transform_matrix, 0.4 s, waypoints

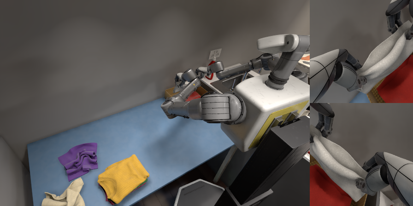R 769 -226 213, 16 6 -98, 94 30 17, 6, tips 18 44 132, 24 66 135, 6 66 135, -11 61 131. L 744 -41 215, 17 -1 -99, -98 10 -17, 4, tips 18 -45 133, 24 -65 136, 6 -65 135, -11 -59 131. Base. Camera -290 688 1081, 68 -33 -66, -40 -92 5
right matrix: -0.311 0.937 0.162 0.769 0.950 0.305 0.061 -0.226 0.008 0.173 -0.985 0.213; gripper: 0.006; thumb: 0.018 0.044 0.132; index: 0.024 0.066 0.135; middle: 0.006 0.066 0.135; ring: -0.011 0.061 0.131
left matrix: -0.104 -0.981 0.166 0.744 -0.995 0.104 -0.011 -0.041 -0.007 -0.166 -0.986 0.215; gripper: 0.004; thumb: 0.018 -0.045 0.133; index: 0.024 -0.065 0.136; middle: 0.006 -0.065 0.135; ring: -0.011 -0.059 0.131
base: 0.000 0.000 0.000

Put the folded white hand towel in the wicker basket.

right matrix: -0.309 0.936 0.166 0.820 0.951 0.304 0.060 -0.242 0.006 0.176 -0.984 0.146; gripper: 0.000; thumb: 0.019 0.065 0.123; index: 0.023 0.050 0.129; middle: 0.006 0.059 0.132; ring: -0.011 0.060 0.131
left matrix: -0.105 -0.979 0.174 0.795 -0.994 0.104 -0.015 -0.057 -0.003 -0.175 -0.985 0.147; gripper: 0.001; thumb: 0.020 -0.068 0.122; index: 0.022 -0.047 0.129; middle: 0.006 -0.056 0.131; ring: -0.011 -0.058 0.132
